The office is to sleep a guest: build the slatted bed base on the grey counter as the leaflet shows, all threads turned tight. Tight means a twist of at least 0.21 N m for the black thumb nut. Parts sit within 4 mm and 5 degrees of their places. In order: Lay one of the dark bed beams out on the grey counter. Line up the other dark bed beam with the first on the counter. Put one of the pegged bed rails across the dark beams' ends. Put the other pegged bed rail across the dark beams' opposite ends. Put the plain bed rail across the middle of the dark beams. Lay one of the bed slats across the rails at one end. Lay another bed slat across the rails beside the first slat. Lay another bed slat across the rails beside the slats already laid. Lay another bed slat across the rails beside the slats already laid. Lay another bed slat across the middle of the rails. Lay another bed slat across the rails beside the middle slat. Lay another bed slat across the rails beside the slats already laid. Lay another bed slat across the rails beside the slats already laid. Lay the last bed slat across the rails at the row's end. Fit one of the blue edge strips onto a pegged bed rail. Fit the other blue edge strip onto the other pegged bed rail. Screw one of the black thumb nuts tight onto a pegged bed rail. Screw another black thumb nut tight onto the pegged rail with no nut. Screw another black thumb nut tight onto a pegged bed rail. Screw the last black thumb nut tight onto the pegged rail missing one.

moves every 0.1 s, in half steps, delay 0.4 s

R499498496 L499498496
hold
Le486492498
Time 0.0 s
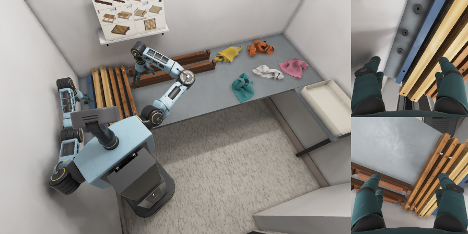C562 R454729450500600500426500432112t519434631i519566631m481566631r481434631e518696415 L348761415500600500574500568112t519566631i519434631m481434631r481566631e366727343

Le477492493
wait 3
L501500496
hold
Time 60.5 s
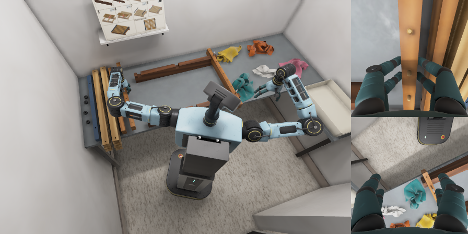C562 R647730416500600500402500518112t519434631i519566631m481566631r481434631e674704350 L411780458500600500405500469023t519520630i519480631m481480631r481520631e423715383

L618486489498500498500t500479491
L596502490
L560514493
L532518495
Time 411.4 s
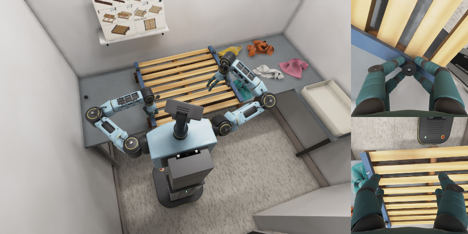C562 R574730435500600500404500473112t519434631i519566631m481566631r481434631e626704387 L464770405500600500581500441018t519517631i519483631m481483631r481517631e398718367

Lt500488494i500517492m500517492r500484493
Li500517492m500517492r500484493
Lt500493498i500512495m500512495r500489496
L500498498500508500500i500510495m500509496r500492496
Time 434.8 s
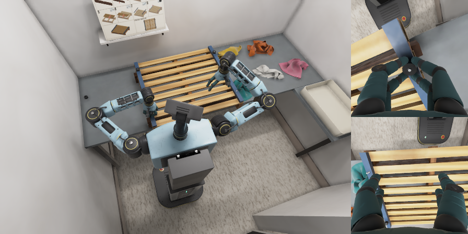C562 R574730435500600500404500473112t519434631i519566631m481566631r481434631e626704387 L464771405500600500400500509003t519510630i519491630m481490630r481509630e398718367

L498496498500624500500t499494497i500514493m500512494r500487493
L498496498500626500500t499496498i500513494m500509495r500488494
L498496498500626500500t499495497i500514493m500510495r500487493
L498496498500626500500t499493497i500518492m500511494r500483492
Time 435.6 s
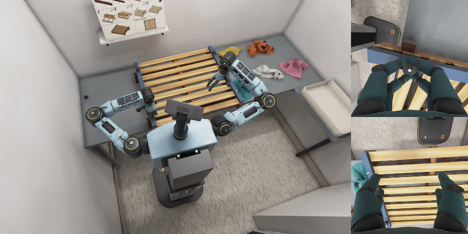C562 R574730435500600500404500473112t519434631i519566631m481566631r481434631e626704387 L464771405500600500455500589000t520503628i519490630m481497627r481509629e398718367

Lt498505503i500508497m500496502r500492497
Lt498507503i500506498m500493503r500493497
Lt498508503i500504498m500492503r500494497
Lt498509503i500503499m500490504r500495498
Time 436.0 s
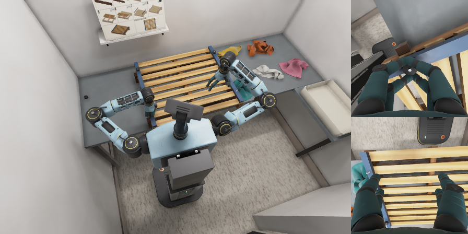C562 R574730435500600500404500473112t519434631i519566631m481566631r481434631e626704387 L464771405500600499517501598000t520498626i519492630m481502626r481509630e398718367

Lt499510504i500502499m500489505r500495498
Lt499515505i500497500m500484506r500500499
Lt499521505i500491500m500478506r500506499
Lt499522505i500489501m500476506r500507500
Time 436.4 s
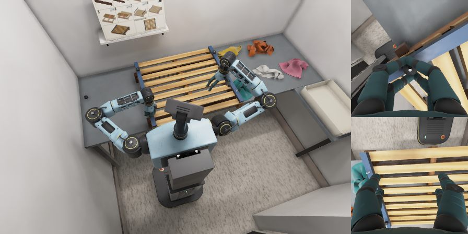C562 R574730435500600500404500473112t519434631i519566631m481566631r481434631e626704387 L464771405500600500526500597000t520498626i519490631m481503625r481513632e397718367

Lt498525505m500473506r500506500
Lt498521503i500495500m500471506
Lt499505501m500477504
Lt500498500m500496501
Lm500505500
hold
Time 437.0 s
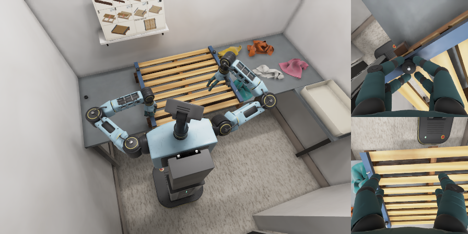C562 R574730435500600500404500473112t519434631i519566631m481566631r481434631e626704387 L464770405500600500527500596021t520518631i519481631m481490629r481519631e398718367

Lm500505499
L500500498
hold
Lt500499500
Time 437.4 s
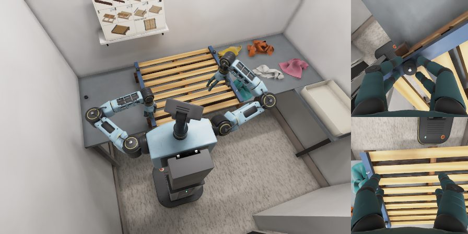C562 R574730435500600500404500473112t519434631i519566631m481566631r481434631e626704387 L464770405500600500527500596028t519523632i519479631m481472632r481521632e397718367

L500496498
L500478498
L498458498500498500500
L488444504500486500500
L475442512500470498500
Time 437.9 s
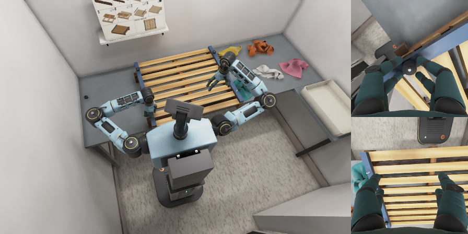C562 R574730435500600500404500473112t519434631i519566631m481566631r481434631e626704387 L464770405500600500527500596027t519521631i519479631m481478631r481521632e397718367

L451458525500448498500
L427474539500428500500t500501500i500499500m500499500r500501500e482486472
L408496550500414500500e477494465
L395512556500406500500e479502467
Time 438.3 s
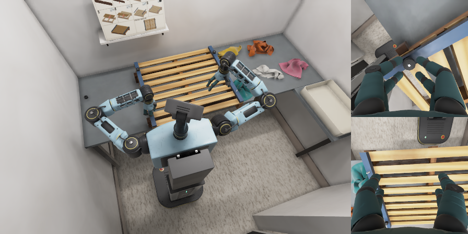C562 R574730435500600500404500473112t519434631i519566631m481566631r481434631e626704387 L463764405500600500523500597026t519521631i519479631m481479631r481521632e397716367

L389526560500404500500e482510470
L388536561500402502500e487510478
L386542561500404502500
L386546561500404502500
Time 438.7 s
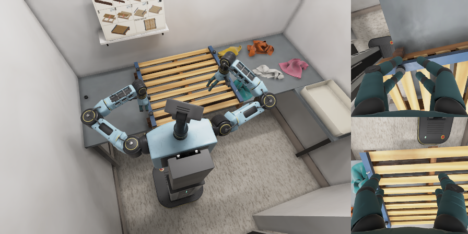C562 R574730435500600500404500473112t519434631i519566631m481566631r481434631e626704387 L454760411500600500491500600027t519522631i519478631m481478631r481522632e395714363

L386550561502406502500
L389556558502408502500
L391558556502412502500
L399558553500416502500
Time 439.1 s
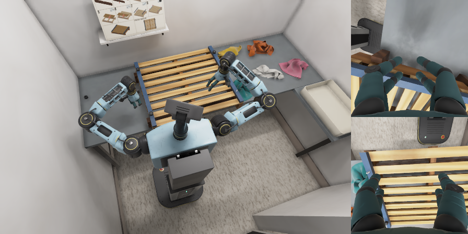C562 R574730435500600500404500473112t519434631i519566631m481566631r481434631e626704387 L434766422501600499435501576028t519522631i519478631m481478631r481522632e392715359

L412550545500428502500
L432540536502442502500
L459526522503464504500
hold
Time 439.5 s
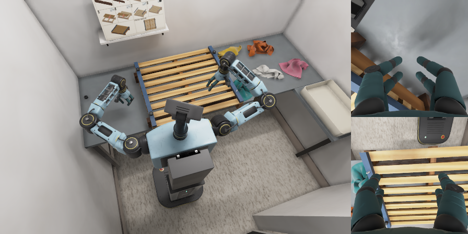C562 R574730435500600500404500473112t519434631i519566631m481566631r481434631e626704387 L416775432501600499406501535028t519522631i519478631m481478631r481522632e392719359

L494504501
hold
hold
B503501501
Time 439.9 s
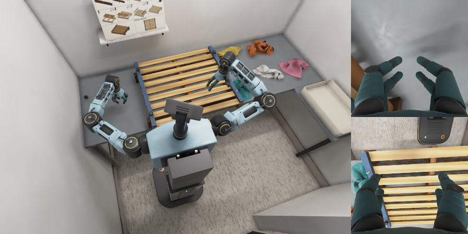C562 R574730435500600500404500473112t519434631i519566631m481566631r481434631e626704387 L405781438501600500400501505028t519522631i519478631m481478631r481522632e394722362

B510503503
B520506506
B531510509
B541513512
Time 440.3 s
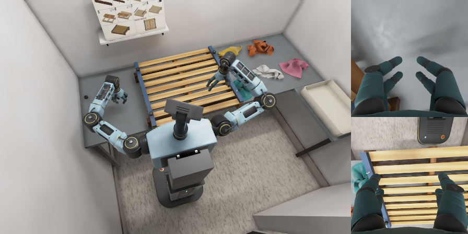C562 R574730435500600500404500473112t519434631i519566631m481566631r481434631e626704387 L405781438500600500400500503028t519522631i519478631m481478631r481522632e394722362

B548515514
B552516516
B554517517
B554517516
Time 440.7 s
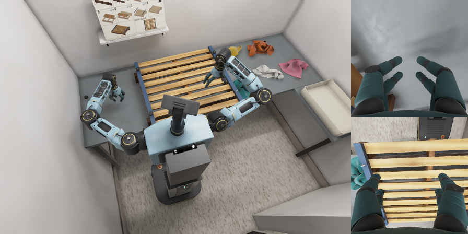C562 R567730444500600500404500471112t519434631i519566631m481566631r481434631e621704396 L398781443499600500400499502028t519522631i519478631m481478631r481522632e389722367

B551516515
B546515514
B539512512
B529509509
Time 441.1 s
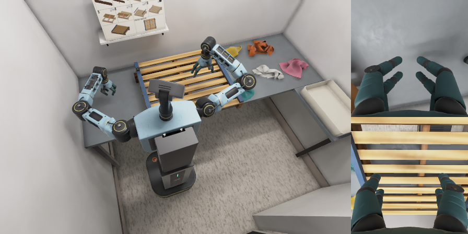C562 R548730466500600500406500467112t519434631i519566631m481566631r481434631e606704419 L379782458500600500400500497028t519522631i519478631m481478631r481522632e375722380

B519506506
hold
hold
hold
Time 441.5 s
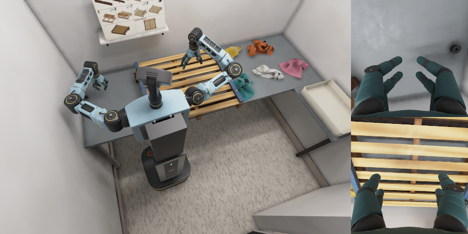C562 R531730484500600500407500463112t519434631i519566631m481566631r481434631e590704439 L363782469500600500400500493028t519522631i519478631m481478631r481522632e362722391

hold
L498502502
hold
hold
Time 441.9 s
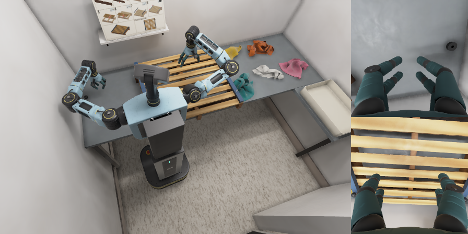C562 R529730486500600500407500463112t519434631i519566631m481566631r481434631e587704444 L361781470500600500400500492028t519522631i519478631m481478631r481522632e358722393

hold
hold
hold
hold
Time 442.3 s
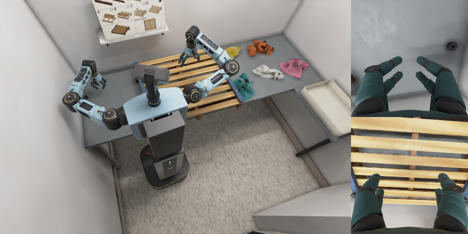C562 R529730486500600500407500463112t519434631i519566631m481566631r481434631e586704445 L360782470500600500400500492028t519522631i519478631m481478631r481522632e358722394

L488502502500484500500
L474504504500466500500
L459508508500444500500
L447512510500426502500
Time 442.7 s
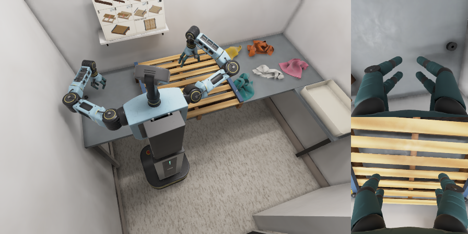C562 R529730486500600500407500463112t519434631i519566631m481566631r481434631e586704445 L361781470500600500400500492028t519522631i519478631m481478631r481522632e358722393

L440516507500416502500
L438520503500410502500
L439522495502408502500
L440524488502406502500
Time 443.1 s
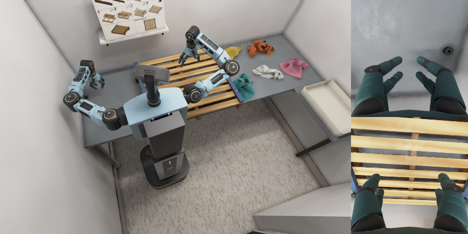C562 R529730486500600500407500463112t519434631i519566631m481566631r481434631e586704445 L357782471500600500403500478028t519522631i519478631m481478631r481522632e359722394

L441528482502406502500e502508498
L442530476500406502500e501506496
L443530472500408502500e499506494
L445528468500408502500e497506492
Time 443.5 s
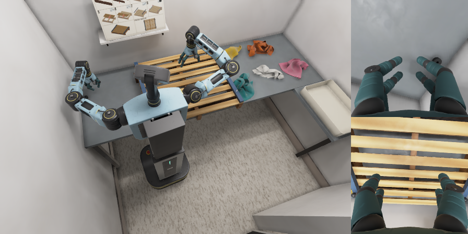C562 R529730486500600500407500463112t519434631i519566631m481566631r481434631e586704445 L346786472499600499429499430028t519522631i519478631m481478631r481522632e360724397

L446526463502410502500e493512483
L450522461502414502500e491510483
L459516466502426502500
L468512472500442502500
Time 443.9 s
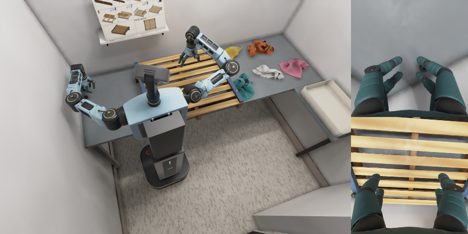C562 R529730486500600500407500463112t519434631i519566631m481566631r481434631e586704444 L338790469499600499468499405028t519522631i519478631m481478631r481522632e360725396

L479514483500464502500
L490516489
L497516496
L502510498
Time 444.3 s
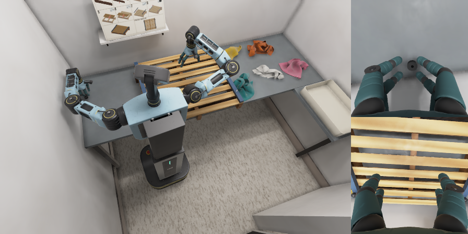C562 R529730486500600500407500463112t519434631i519566631m481566631r481434631e586704445 L329794463499600500520500402028t519522631i519478631m481478631r481522632e359727393

hold
L502502498
hold
hold
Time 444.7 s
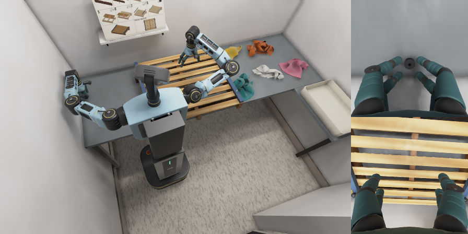C562 R529730486500600500407500463112t519434631i519566631m481566631r481434631e586704445 L327797461498600499531500405028t519522631i519478631m481478631r481522632e359728392

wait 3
L502498498
hold
hold
L495510495
L489522492
L489538492
L493542495
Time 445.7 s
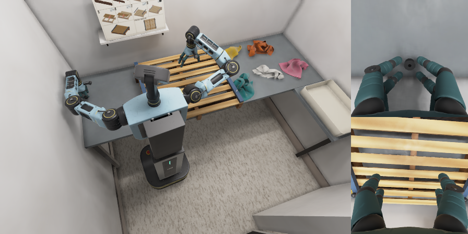C562 R529730486500600500407500463112t519434631i519566631m481566631r481434631e586704445 L327797461498600499531500405028t519522631i519478631m481478631r481522632e359728393

L497532496
L500518498
hold
Lt500494500i500505500m500505500r500494500
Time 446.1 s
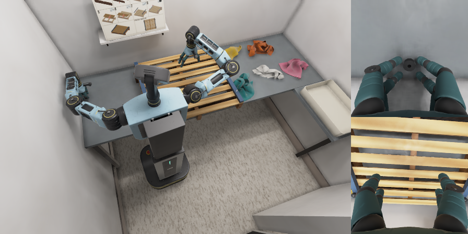C562 R529730486500600500407500463112t519434631i519566631m481566631r481434631e586704445 L326801461498600499531500405028t519522631i519478631m481478631r481522632e359729393

hold
Lt500494500i500505500m500505500r500494500
Lt500494500i500505500m500505500r500494500
Lt500494500i500505500m500505500r500494500
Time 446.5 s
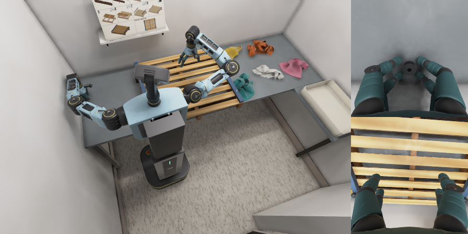C562 R529730486500600500407500463112t519434631i519566631m481566631r481434631e586704445 L325805461498600499531500405028t519522631i519478631m481478631r481522632e360731394

Lt500495500i500505500m500505500r500494500
Li500505500m500505500
Lt500498499i500502499m500502499r500497498
Lt500495497i500506497m500507497r500492496
